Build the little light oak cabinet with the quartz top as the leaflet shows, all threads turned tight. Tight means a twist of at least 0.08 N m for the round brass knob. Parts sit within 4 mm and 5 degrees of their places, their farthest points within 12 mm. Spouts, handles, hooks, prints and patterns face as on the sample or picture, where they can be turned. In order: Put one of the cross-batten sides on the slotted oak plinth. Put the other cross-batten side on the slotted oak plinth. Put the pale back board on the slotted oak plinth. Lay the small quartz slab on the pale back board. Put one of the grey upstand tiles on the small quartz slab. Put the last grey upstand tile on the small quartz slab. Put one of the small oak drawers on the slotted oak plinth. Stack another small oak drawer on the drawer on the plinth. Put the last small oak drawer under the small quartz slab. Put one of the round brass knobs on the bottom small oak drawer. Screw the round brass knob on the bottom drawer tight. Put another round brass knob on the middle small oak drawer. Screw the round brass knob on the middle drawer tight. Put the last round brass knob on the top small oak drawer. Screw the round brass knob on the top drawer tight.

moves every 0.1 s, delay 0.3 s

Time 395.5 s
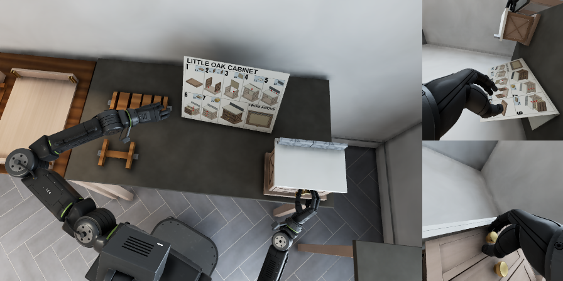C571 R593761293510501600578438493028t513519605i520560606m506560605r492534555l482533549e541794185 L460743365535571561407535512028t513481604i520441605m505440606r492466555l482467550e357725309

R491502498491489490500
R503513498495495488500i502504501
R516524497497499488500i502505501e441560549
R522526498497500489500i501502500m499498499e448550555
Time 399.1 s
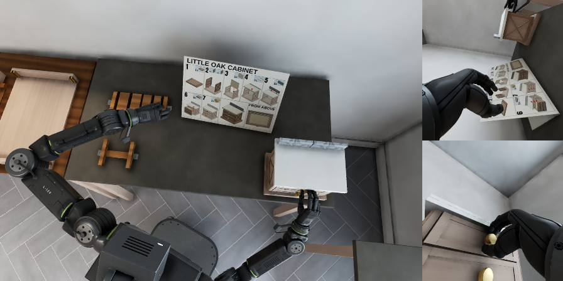C571 R593761292511500599534406497028t513519605i520559605m505559605r492534556l482533550e523804211 L460743365535571561407535512028t513481604i520441605m505440606r492466555l482467550e357725309

R502501498t500505500i500494500m500495500
Rt500501500i500495500m500496500
R501499498500500501500t502521492i499491497m500490496r500500499
R501499499501500502500t505540477i497482491m499481489r500500497l501500498
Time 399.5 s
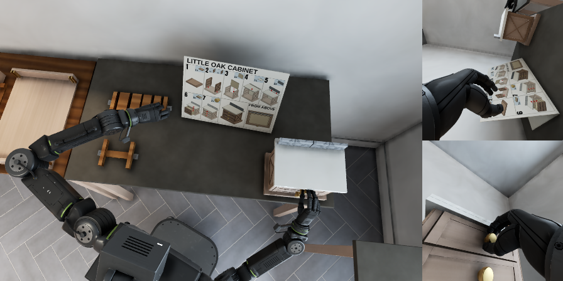C571 R593761292510500599534406497020t513523605i520556605m505555605r492534556l482533550e523804211 L460743365535571561407535512028t513481604i520441605m505440606r492466555l482467550e357725309

R500499499501500503500t507545469i496479489m499478486
R500499498501500505500t505537474i497483491m499482489
R500500499501500509500t505539473i496482491m499479488r500500498l500500498
R500500500502500514500t503535477i495483492m501482490r500500498
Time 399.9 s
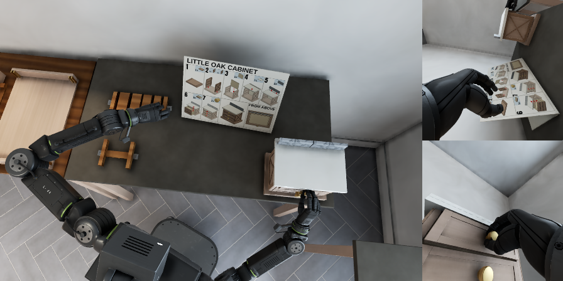C571 R593761292510500599535406497007t514530603i520549604m505550604r492534555l482533549e523804211 L460743365535571561407535512028t513481604i520441605m505440606r492466555l482467550e357725309

R500499501502500518500t503532479i496486493m501485492r500500498l500500498
R500499501502500521500t503528484i496488495m501487494r500500498l500500498
R501499501502500523500t502521490i497491497m501490496r500500498
R500499500502500523500t501515494i496495499m501493497r500500498l500501498
